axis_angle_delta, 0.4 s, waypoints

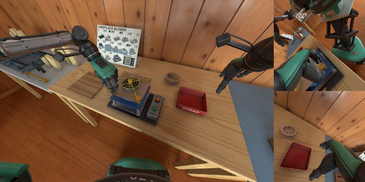R 441 -323 221, 0 0 -100, 82 -57 0, 96, tips 15 -12 123, 21 106 124, 4 106 125, -13 107 122, -28 104 102. L 435 163 168, 2 0 -100, 54 84 1, 33, tips 15 -23 124, 24 -70 125, 6 -71 125, -10 -40 66, -22 -39 60. Base. Head 4 41. Camera 141 6 485, 66 5 -75, 7 -100 -1

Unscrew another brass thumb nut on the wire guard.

right position: 0.0 0.0 0.0; rotation: 0.82 0.51 0.25 0.1
left position: -0.1 -0.1 0.0; rotation: 0.03 0.01 -1.00 47.5; gripper: 3.3; thumb: 0.0 0.0 0.0; ring: 0.0 0.0 0.0; little: 0.0 0.0 0.0
base: 0.0 0.0 0.0
